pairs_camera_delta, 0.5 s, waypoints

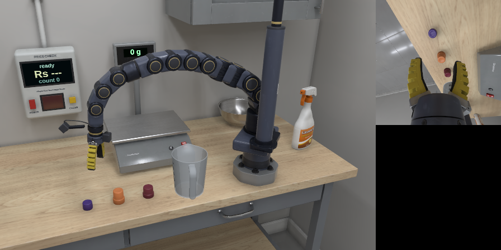R -283 106 1092, -8 92 39, 11 -38 92, 59. Camera 721, 1 -91 -42

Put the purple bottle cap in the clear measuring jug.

position x=-40 y=+96 z=+15 rotation rx=+0.2 ry=-5.4 rz=-1.0 grip=-1
